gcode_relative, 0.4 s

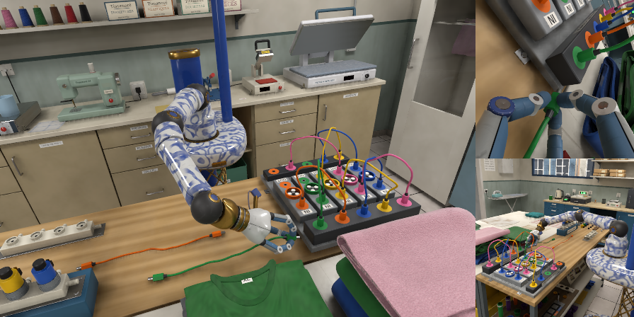R 693 126 57, 6 81 -58, 89 23 40, 10, tips 0 -14 145, 10 6 143, -12 7 145. Base. Camera 1201 -126 612, -85 21 -48, 28 96 -7

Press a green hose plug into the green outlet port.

G91 G1 X0.1 Y0.4 Z2.9 A0.2 B0.1 C0.0 S9.9
M100 (thumb) 0.0 0.9 -1.0
M100 (index) -1.2 -1.2 -1.9
M100 (middle) 1.0 -0.6 -1.5
